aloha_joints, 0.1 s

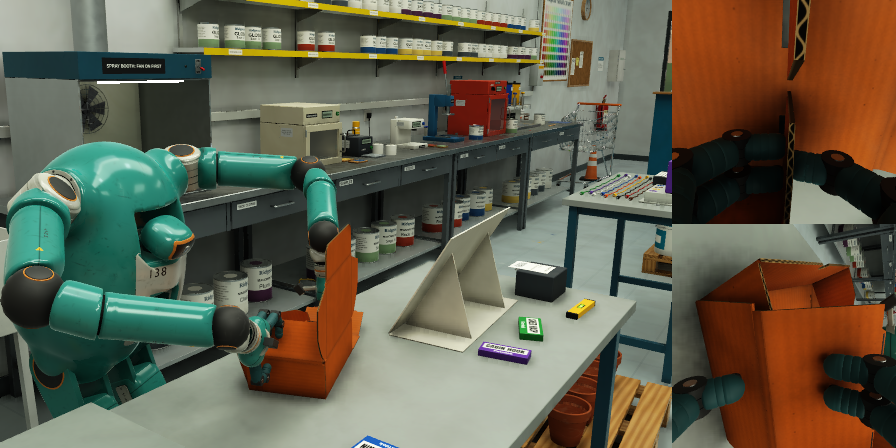R joints 59 65 -60 93 136 -54 -82, 459 -128 892, -7 84 -54, -4 53 84, 49, tips 0 -34 131, 12 33 132, -12 33 132. L joints 91 48 -88 96 80 -70 -15, 502 125 834, 12 2 -99, -9 100 0, 0, tips 0 10 128, 12 -6 129, -12 -6 129. Torso joints 468. Base. Camera 990 -1254 1438, -33 92 -23, 94 34 1
[1.581, 0.839, -1.540, 1.668, 1.389, -1.217, -0.266, 0.00, 0.000, 0.010, 0.128, 0.012, -0.006, 0.129, -0.012, -0.006, 0.129, 1.034, 1.143, -1.041, 1.617, 2.365, -0.939, -1.433, 0.39, 0.000, -0.034, 0.131, 0.012, 0.033, 0.132, -0.012, 0.033, 0.132, 0.468, 0.000, 0.000, 0.000]

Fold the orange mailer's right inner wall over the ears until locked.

[1.569, 0.834, -1.549, 1.661, 1.384, -1.210, -0.267, 0.00, 0.000, -0.002, 0.121, 0.012, 0.004, 0.125, -0.012, 0.003, 0.125, 1.133, 1.160, -1.140, 1.707, 2.236, -0.870, -1.271, 0.40, 0.000, -0.034, 0.131, 0.012, 0.033, 0.132, -0.012, 0.033, 0.132, 0.468, 0.000, 0.000, 0.000]
